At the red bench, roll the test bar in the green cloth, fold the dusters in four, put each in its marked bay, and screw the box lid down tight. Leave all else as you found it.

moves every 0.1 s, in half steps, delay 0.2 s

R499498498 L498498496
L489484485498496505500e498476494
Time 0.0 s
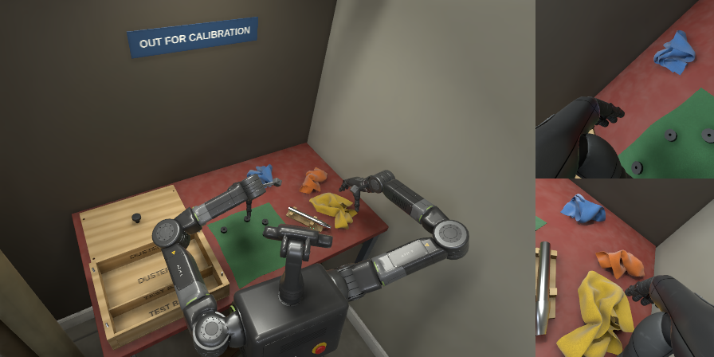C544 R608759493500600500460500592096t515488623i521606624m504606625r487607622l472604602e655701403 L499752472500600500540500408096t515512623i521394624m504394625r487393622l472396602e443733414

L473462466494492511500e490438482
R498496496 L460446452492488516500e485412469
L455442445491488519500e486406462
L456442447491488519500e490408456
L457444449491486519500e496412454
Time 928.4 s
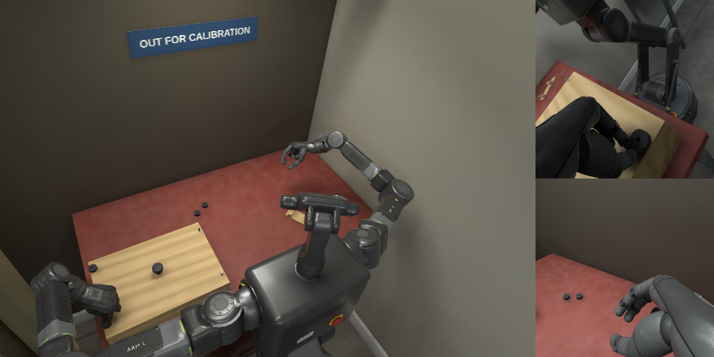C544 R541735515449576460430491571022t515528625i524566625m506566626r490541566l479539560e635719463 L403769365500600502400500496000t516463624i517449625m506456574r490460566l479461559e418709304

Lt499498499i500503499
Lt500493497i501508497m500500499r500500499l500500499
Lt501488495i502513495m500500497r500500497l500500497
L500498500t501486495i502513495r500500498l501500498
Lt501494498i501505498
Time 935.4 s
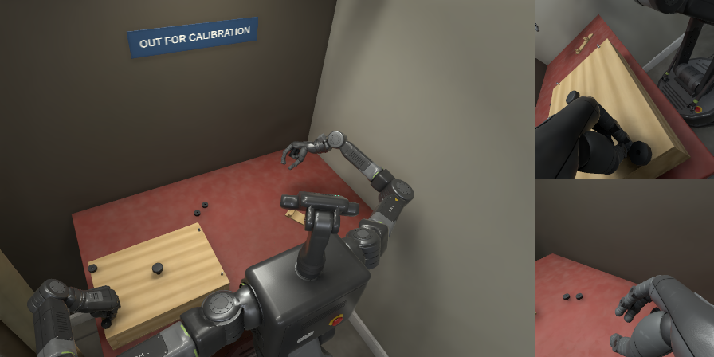C544 R541735515449576460430491571022t515528625i524566625m506566626r490541566l479539560e635719463 L405769365499600501413500451000t508449620i518454624m506456569r490460561l479460555e424706294

Lt504527505i497478502m500500505l500500503
Lt505524504i497477502m500500504r500500502
Lt506519503i498485501m500500502r500500502l500500502
Lt507511501i499489501
Li499491500r500500502
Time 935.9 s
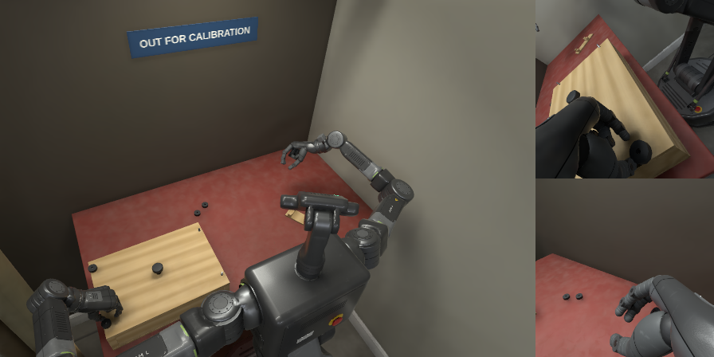C544 R541735515449576460430491571022t515528625i524566625m506566626r490541566l479539560e635719463 L404769364499600501413500451016t512475624i515433625m506456574r490460564l478460558e424706294

Lt504503500r500499501l501501501
Lt500498500
Lt498496500
Li500499501
Lt498495500i500500501
Lt498495499
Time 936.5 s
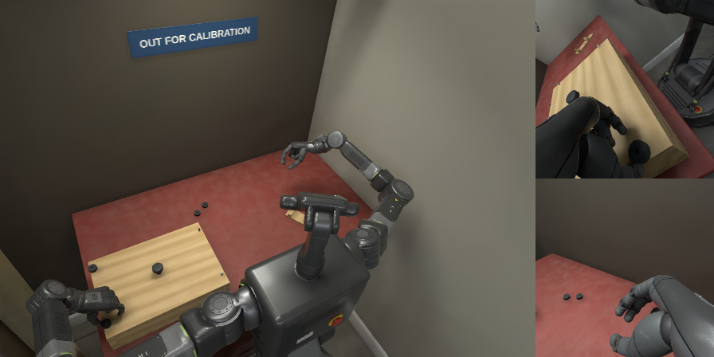C544 R541735515449576460430491571022t515528625i524566625m506566626r490541566l479539560e635719463 L404769364499600501413500450027t516482625i515424625m506456574r490460566l479461560e425706294

Li500501500
Lt499495499i500502500
Lt500495499
Li501503500
Lt501495499i501504500
hold
Lt501495499i500505500
Lt502495500i500505500
Li500505500
L500500500t502498500i500501500
L500496500t503498500
L497494497t503499500
L495492493498496501500i500499500
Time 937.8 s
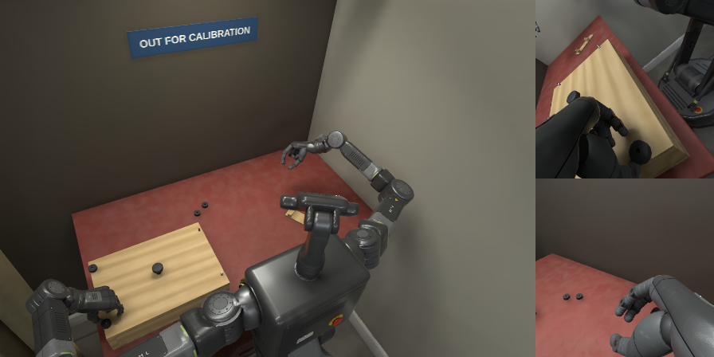C544 R541735515449576460430491571022t515528625i524566625m506566626r490541566l479539560e635719463 L404769364499600502413500451023t514479624i515427626m506456574r490460566l479461560e424706294

L493492488497490499500t503500500i500498500
L495494487497484499500t501501500
L499496487498478501500t499502500
L502498488500474500500t498502500
L502500490500472500500
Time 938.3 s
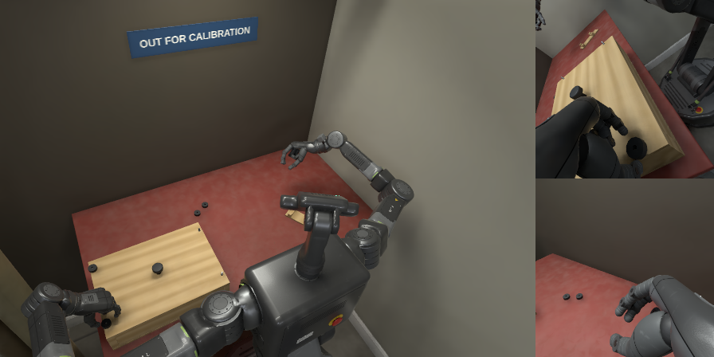C544 R541735515449576460430491571022t515528625i524566625m506566626r490541566l479539560e635719463 L403767362500600500417500444024t517479625i515425626m506456574r490460566l479461560e426706293

L501500491500472500500t499501500
L501498493500472500500
L502498495500470500500
L501498497500466500500
L500498500500464500500
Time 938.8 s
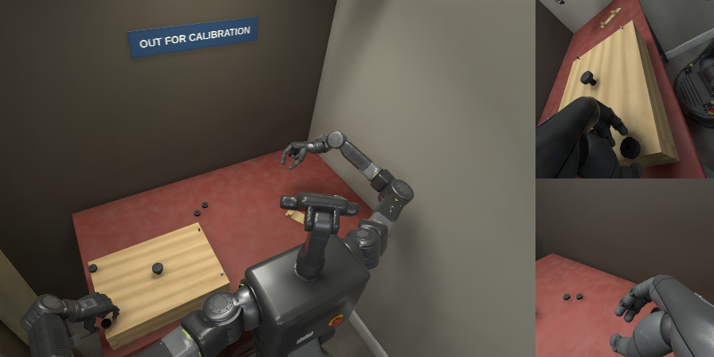C544 R541735515449576460430491571022t515528625i524566625m506566626r490541566l479539560e635719463 L403767359500600499434499425025t515481625i515425626m506456574r490460566l479461560e431704286

L500498500500464500500
L500500500500466500500
L501500502501466502500
L502500504501466502500
L502498504502466499500
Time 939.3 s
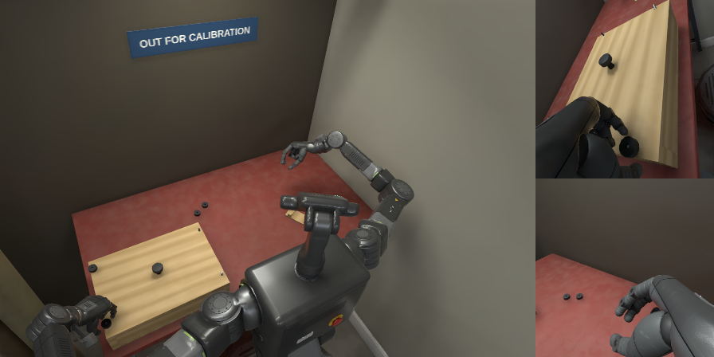C544 R541735515449576460430491571022t515528625i524566625m506566626r490541566l479539560e635719463 L403768359500600499461499408025t515481625i515425626m506456574r490460566l479461560e436701281

L499498503502466499500e520492485
L499500503500466500500
L501500502500466500500
L501498502500466500500
L501500502501468502500
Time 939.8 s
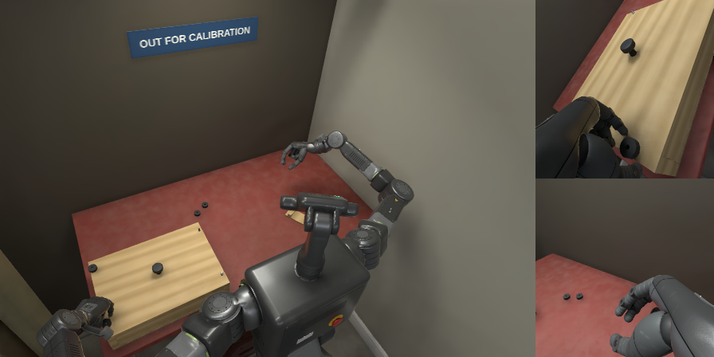C544 R541735515449576460430491571022t515528625i524566625m506566626r490541566l479539560e635719463 L403768359500600500491500400025t515481625i515425626m506456574r490460566l479461560e441699277

L501500502501468502500
L500500500500468500500
L500500500500470500500
L498500501500482500500
hold
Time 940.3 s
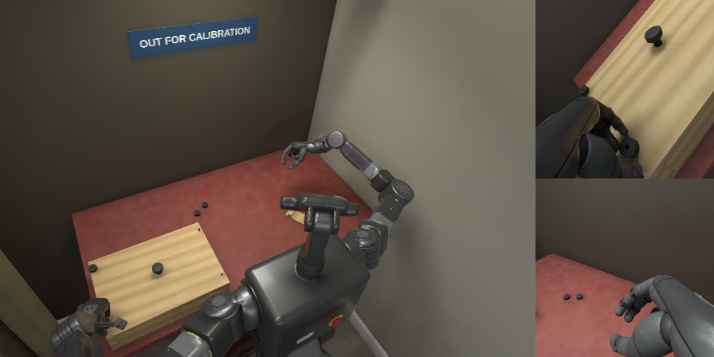C544 R541735515449576460430491571022t515528625i524566625m506566626r490541566l479539560e635719463 L403768359500600500520500402025t515481625i515425626m506456574r490460566l479461560e445693275

hold
hold
hold
L501498502
hold
L499500503
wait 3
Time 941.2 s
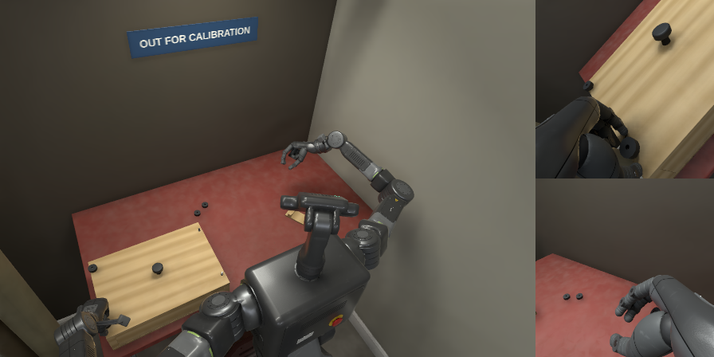C544 R541735515449576460430491571022t515528625i524566625m506566626r490541566l479539560e635719463 L403768359500600500525500403025t515481625i515425626m506456574r490460566l479461560e446691276

Lt500496500i500505500
Lt500494500i500507500
hold
Lt500495500i500507500
Lt500496500i500507500
Lt500496500i500507500
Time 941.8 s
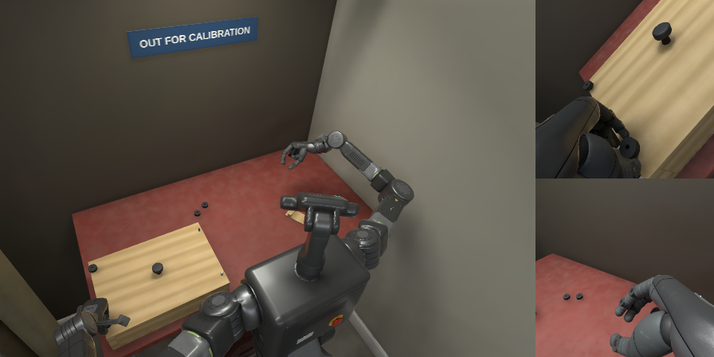C544 R541735515449576460430491571022t515528625i524566625m506566626r490541566l479539560e635719463 L403768360500600500525500403017t515476625i515431626m506456574r490460566l479461560e445691276

Lt500495500i500503499
Lt500492498i501511497l500500499
Lt502478493i504525491m500500497r500500497l500500498
Lt504466486i507536483l500500497
Lt505464483i508538480m500500497r500500497l501500497
Lt505463483i508538480m500500497r500500497
Lm500500497r500500497l501499497
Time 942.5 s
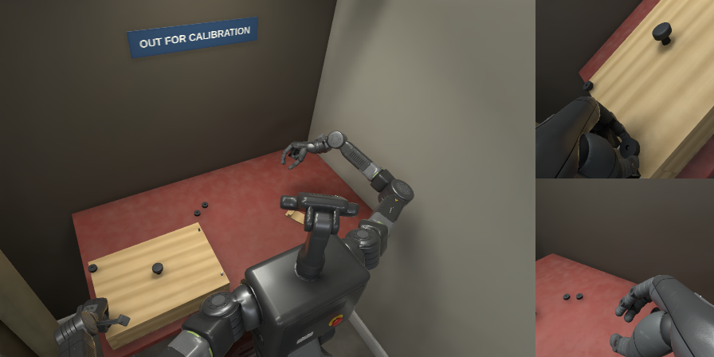C544 R541735515449576460430491571022t515528625i524566625m506566626r490541566l479539560e635719463 L403768360500600500525500403010t515471624i515437626m506456572r490460564l479461558e445691276

L500498500m500500497r500500497
Lm500500497r500500497l500500498
Lm500500497r500499497l500500498
L500498500498504501500
L500498500498512501500m500500497l500499498
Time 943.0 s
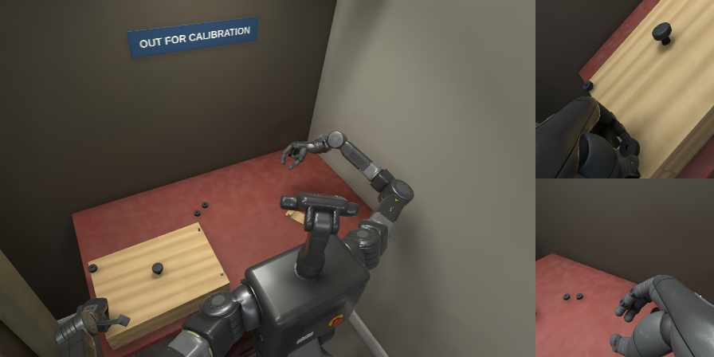C544 R541735515449576460430491571022t515528625i524566625m506566626r490541566l479539560e635719463 L403768360500600500525500403009t515471624i515437626m506456568r491460559l479460554e445691276

L500498500500518500500m500500497r499499499
L500498500500520500500
L500498500499520498500
L501498502499518498500m500499499r500499499l500499499
L503498501500518500500
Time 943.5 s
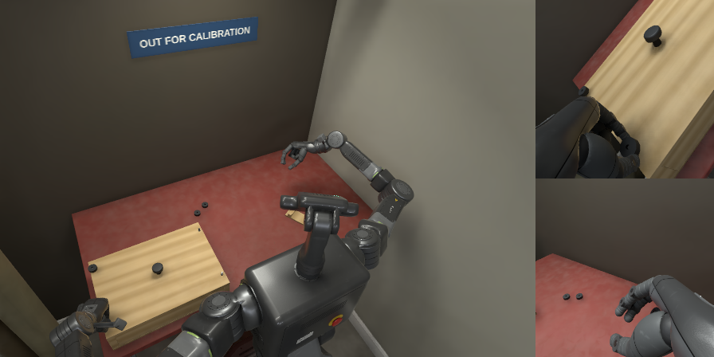C544 R541735515449576460430491571022t515528625i524566625m506566626r490541566l479539560e635719463 L402768360499600500514500401009t517471624i515437626m506456564r490459557l479460552e445693276

L503498501500520500500
L503498501500520500500t500465484r500499499l500499500
L503498501500520500500
L504498500500520500500
L504498500499522498500t497465484i508539480
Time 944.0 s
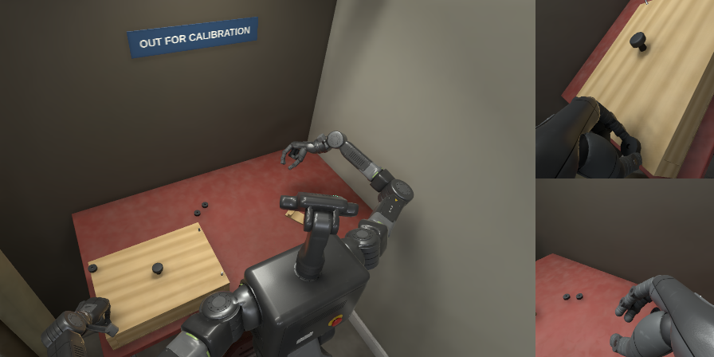C544 R541735515449576460430491571022t515528625i524566625m506566626r490541566l479539560e635719463 L402768360499600500497500400009t520470624i515437626m507455563r490458556l478458551e443697276

L504498500497522499500
L504498500497520499500
L504498500500518500500t495465484
L504498500500512500500
L504498500499510498500
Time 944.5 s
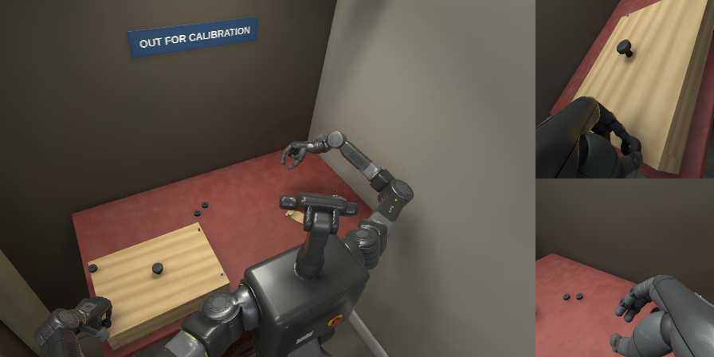C544 R541735515449576460430491571022t515528625i524566625m506566626r490541566l479539560e635719463 L402768360499600500480500402009t521470624i515436626m507455563r490457556l478458551e440699278

L504498500497508499500t494466484i508539479
L504498500498508501500
L504498500500508500500t493466484
L504498500499508498500
L504498500499508498500
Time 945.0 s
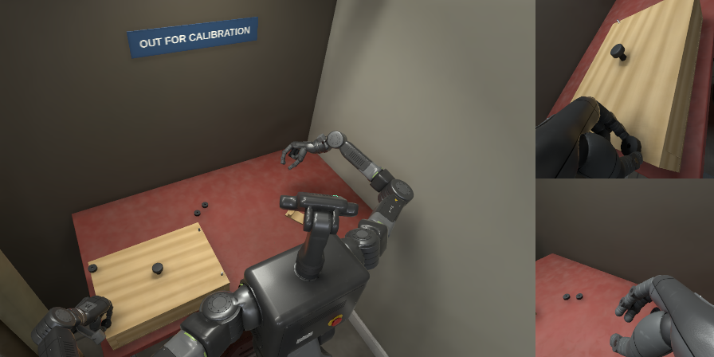C544 R541735515449576460430491571022t515528625i524566625m506566626r490541566l479539560e635719463 L402768360499600500473500404009t521470624i515436626m507455563r490457556l478458551e439700279

L504498500498508501500t492466484i508540479
L504498500498508501500
L504498500500510500500
L504498500499510498500t491466484i508540478
L504498500499508498500
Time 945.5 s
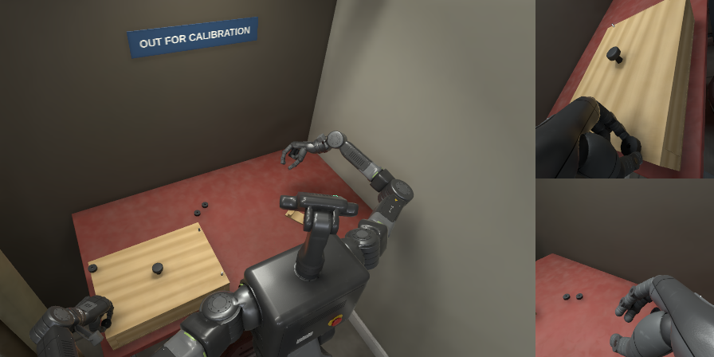C544 R541735515449576460430491571022t515528625i524566625m506566626r490541566l479539560e635719463 L402768360499600500468500405009t521470624i515436626m507455563r490457556l478458551e438701280

L504498500497508499500
L504498500498508501500
L504498500498508501500
L504498500500510500500t490466484
L502498499500510500500
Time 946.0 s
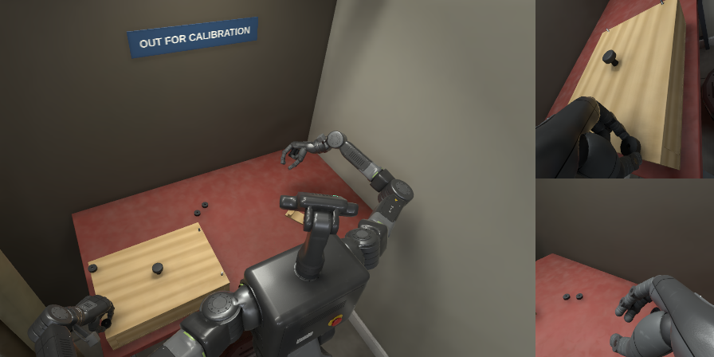C544 R541735515449576460430491571022t515528625i524566625m506566626r490541566l479539560e635719463 L402768360499600500462500407009t520470624i515436626m507455563r490457556l478458551e437701281

L502498499499508498500
L503498501497508499500
L503498501498510501500
L502498499500510500500
L502498499500508500500t489466484i507541478
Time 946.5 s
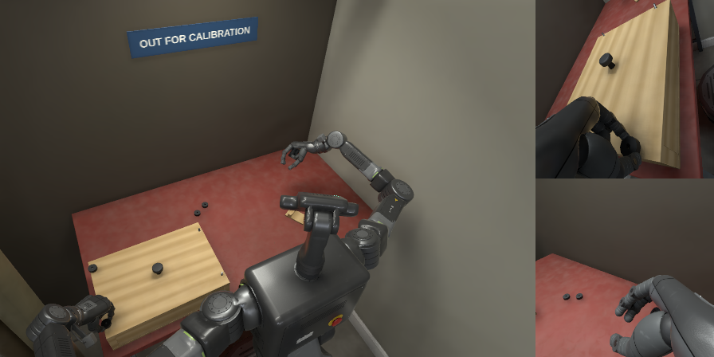C544 R541735515449576460430491571022t515528625i524566625m506566626r490541566l479539560e635719463 L402768360500600500457500410009t519470624i515436626m507455563r490457556l478458551e436702282

L502498499500508500500
L502498499498510501500
L503498501498510501500
L503498501500510500500
L502498499500510500500
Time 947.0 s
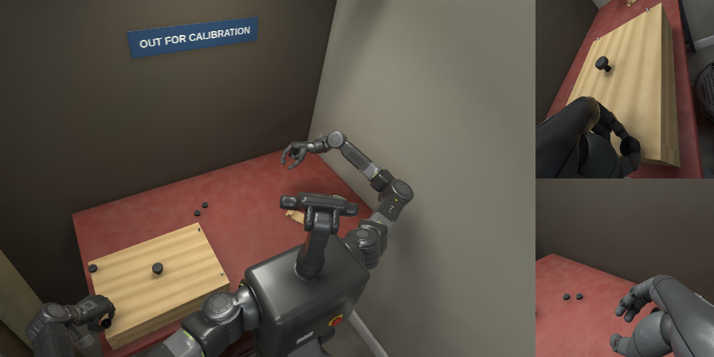C544 R541735515449576460430491571022t515528625i524566625m506566626r490541566l479539560e635719463 L402768360500600500452500412009t518470624i515436626m507455563r490457556l478458551e435702282

hold
L500498500498508501500
L500498500500510500500
L500498500500498500500
hold
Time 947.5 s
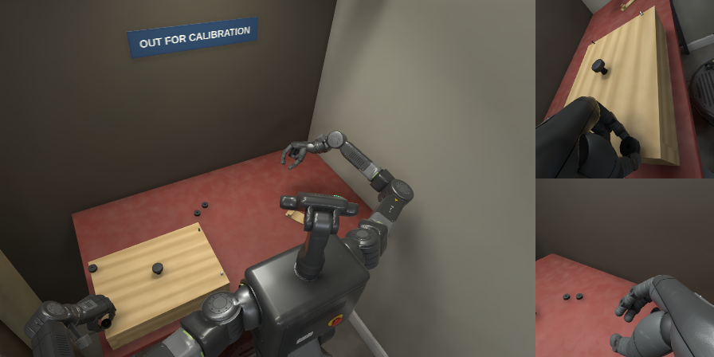C544 R541735515449576460430491571022t515528625i524566625m506566626r490541566l479539560e635719463 L403768360499600500447500415009t518470624i515436626m507455563r490457556l478458551e434702283

hold
hold
hold
L500498500500512500500
L500498500500518500500
L501498502500522500500
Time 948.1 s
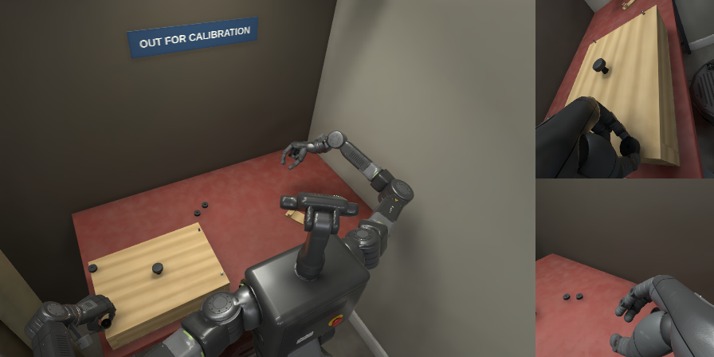C544 R541735515449576460430491571022t515528625i524566625m506566626r490541566l479539560e635719463 L403768360499600500449500414009t518470624i515436626m507455563r490457556l478458551e434702283

L501498502498522501500
L500498500498524501500
L500498500500522500500
L502498499500514500500
hold
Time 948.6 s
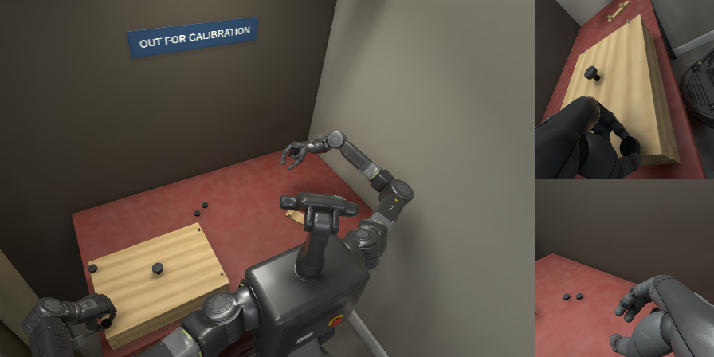C544 R541735515449576460430491571022t515528625i524566625m506566626r490541566l479539560e635719463 L402768360499600500436500423009t518470624i515436626m507455563r490457556l478458551e431703286

hold
hold
Lt496474490i506533485
Lt496491498i502512497
Lt499500500i500499500
Lt499501500i500498500
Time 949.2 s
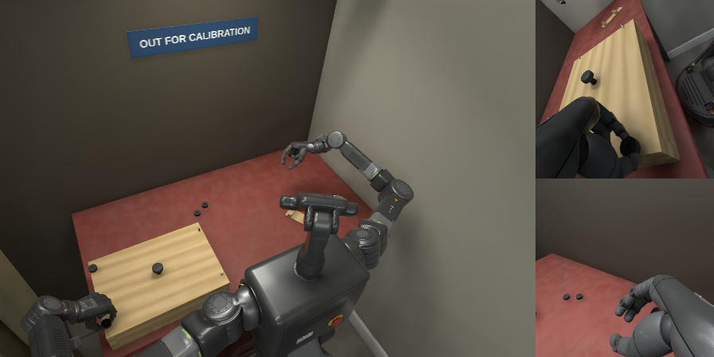C544 R541735515449576460430491571022t515528625i524566625m506566626r490541566l479539560e635719463 L402768360499600501432500426010t519470624i515436626m507455563r490457556l478458551e431704286

Lt498501500i500498500
Lt499502500i500499500
Lt498505499i500496499m500500502r500501501l500501501
Lt497510500i500490499r500501502
Lt497509500m500501507r500502506l500501504
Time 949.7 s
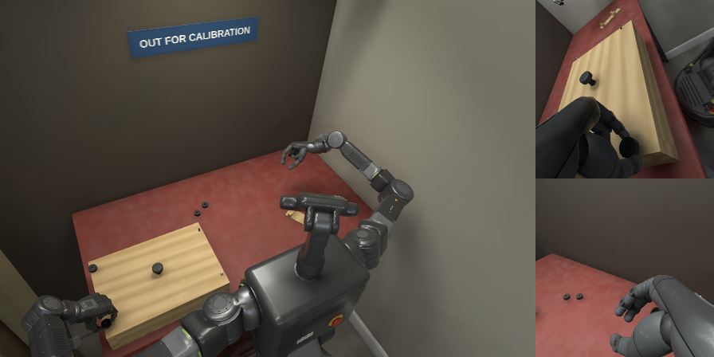C544 R541735515449576460430491571022t515528625i524566625m506566626r490541566l479539560e635719463 L403768359499600500432500427014t519473624i515432626m507455563r490457556l478458551e431704286

Li500495500m500500506r500501504l501503505
Lm500500506l501502506
Lm500501505r500502503
Lr500502503l500499503
Lr500501503l500500502
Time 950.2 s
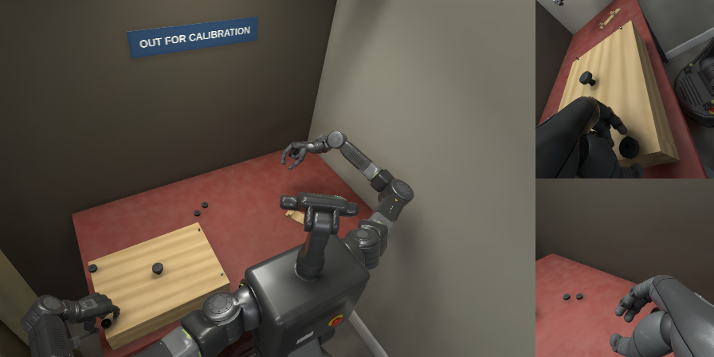C544 R541735515449576460430491571022t515528625i524566625m506566626r490541566l479539560e635719463 L403768359499600500431500427028t516483624i515423626m507456571r490459561l479461557e431704287

Lm500500501r500500502
hold
Lr500499501
Lr500499501
Rt500499500i500502501m500499499
Rt500490501i499512502m499492494
Rt500476502i496526502m499479476
Rt500467499i493533498m500478460
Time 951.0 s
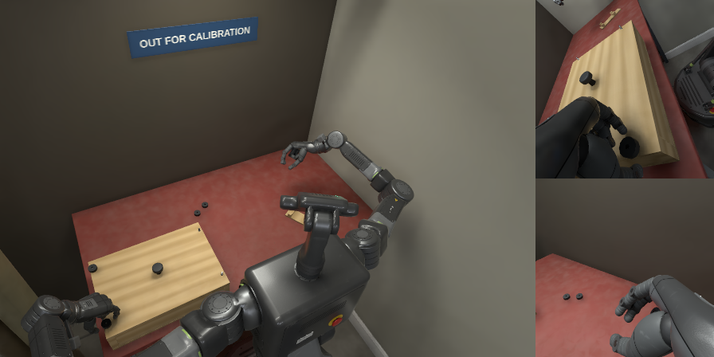C544 R541735515449576460430491571023t515528625i524567626m506565625r490541566l479539560e635719463 L403768359499600500431500427028t515483624i515423626m507457574r490460566l478461560e431704287

Rt500470497i493527496m501489464
Rt500481496i495514496m501499476
Rm500501489
hold
Rt500499500m500500497
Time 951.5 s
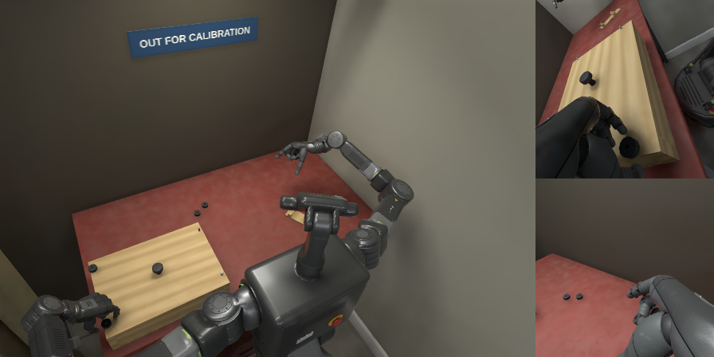C544 R541735515449576460430491571070t515489623i516605624m506544578r490541566l479539560e635719463 L403768359499600500431500427028t515483624i515423626m507457574r490460566l478461560e431704287

hold
Rt500503501i499498501
R491502499502500499500t500512502i499488502 L501494502
R475508497503500497500i500483501 L501488502
R463512494506498493500t500512500 L498482501
R456514494507498491500t500510500i500490500 L498478501
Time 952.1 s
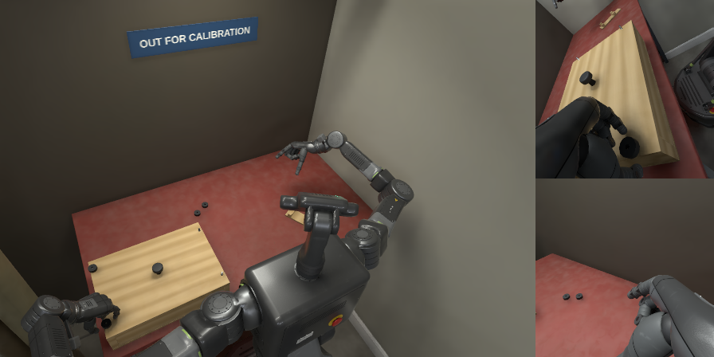C544 R541735515449576460430491571066t515492624i515601625m506544574r490541566l479539560e635719463 L403768360499600500431500427028t515483624i515423626m507457574r490460566l478461560e431704287

R452516494507498491500t500510499i500489500 L499474503
R449518493508498492500t500512500i500494500 L500472504500498500500
R447518492510498492500t500511500i500495500 L500470504
R444520491509498490500t500501500i500498500 L499466507
R440522491509498490500t500503500i500492500m500500499r500500499l500500499 L498464510500498500500
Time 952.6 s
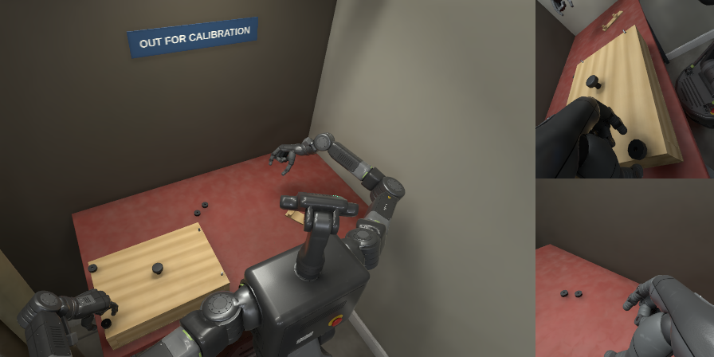C544 R529740513456582464428492569037t515510624i515580625m506544574r490541566l479539560e628720467 L402762360499600500432500427028t515483624i515423626m507457574r490460566l478461560e431703286

R438522491511498489500i500497500m500499500r500499500l501500500 L497462514499496498500
R436524492510498487500t500504500i500496500 L495462519499496498500
R436524492510498487500t501510499i501492499m500500498r500500498l500500498e446492521 L494462522500494500500
R434526489512498488500t500501500i500501500m500501500r500501500l499500500 L493460525500494500500
R434526489512498488500r500500501 L495458528500494500500
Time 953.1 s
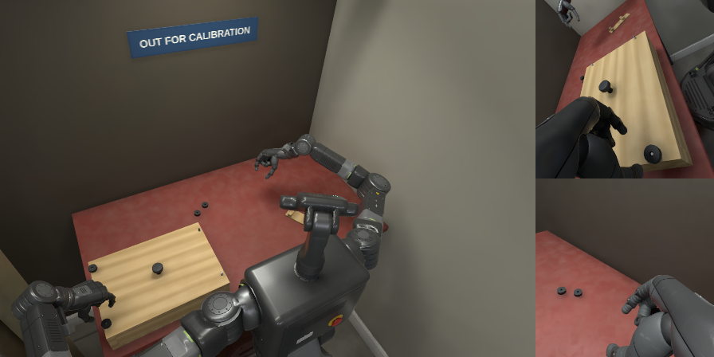C544 R514746511465589470426494567027t515516624i515575625m506543574r490540566l479539560e616721472 L401753363500600500433500425028t515483624i515423626m507457574r490460566l478461560e430704287

R434528489512496486500m500500502l500500501 L493458531500494500500
R435530490512496486500 L492460532500494500500
R435530490512498486500i500501500 L492460532
R437532490512498486500 L493462531500496500500
R442532490512498488500 L495464528498496501500
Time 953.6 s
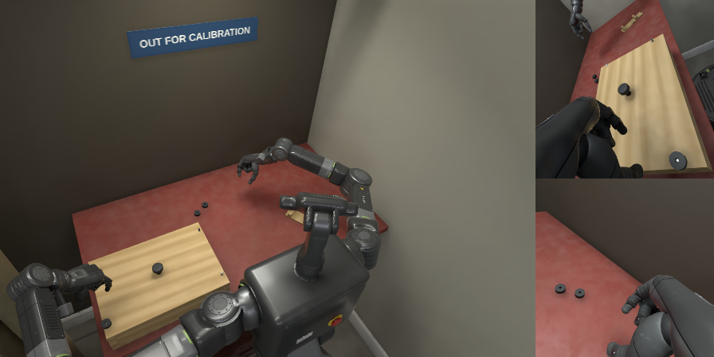C544 R497753508477595478423496564027t515518624i515576625m506544574r490540566l478539559e600721477 L399743370500600500438500422028t515483624i515423626m507457574r490460566l478461560e426705292

R443532489512496488500 L494468526498496501500
R446532490511498489500 L496470526500496500500
R449532491510498492500 L496472521500496500500
R453532492508498494500e445504493 L497480514
R455532491507498495500e449502491
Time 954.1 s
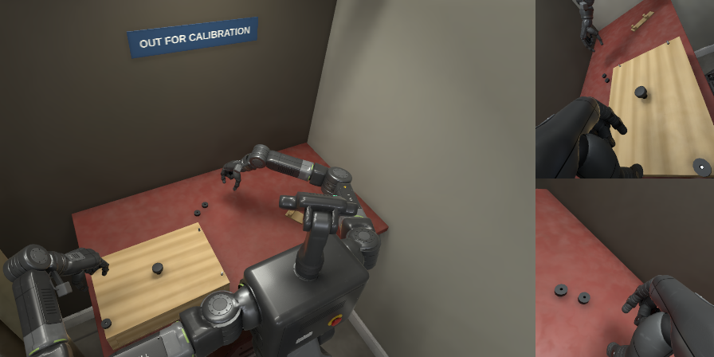C544 R481762506488598487422499562027t515517624i515576625m506543575r490540566l478539559e582722477 L397735377500600500441500420028t515483624i515423626m507457574r490460566l478461560e421706299

R459530491507498495500 L504496500
R462530492507498495500
R465530493507498497500
R466530492506498498500
R469528493505498496500
